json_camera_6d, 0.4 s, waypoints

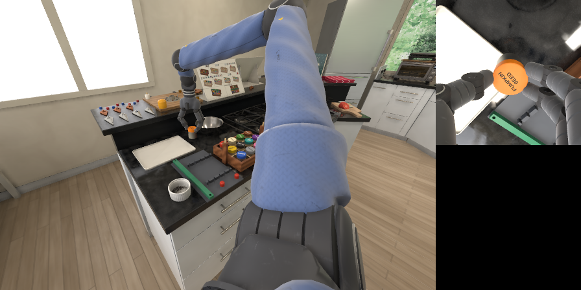R -149 -101 956, -2 85 53, 97 14 -19, 38, tips 0 -30 176, 15 30 178, -15 30 178. Base. Head -59 31. Camera 544, 0 -85 -52
{"arm": {"position": [-0.149, -0.101, 0.956], "rotation": [0.233, -0.510, 0.828, 0.972, 0.137, -0.189], "gripper": 0.038, "thumb": [0.000, -0.030, 0.176], "index": [0.015, 0.030, 0.178], "middle": [-0.015, 0.030, 0.178]}, "base": [0.000, 0.000, 0.000], "head": [-1.027, 0.544]}

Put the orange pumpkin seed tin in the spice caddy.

{"arm": {"position": [-0.047, -0.104, 0.943], "rotation": [0.241, -0.510, 0.826, 0.971, 0.133, -0.201], "gripper": 0.023, "thumb": [0.000, -0.018, 0.172], "index": [0.015, 0.019, 0.175], "middle": [-0.015, 0.020, 0.175]}, "base": [0.000, 0.000, 0.000], "head": [-1.027, 0.544]}
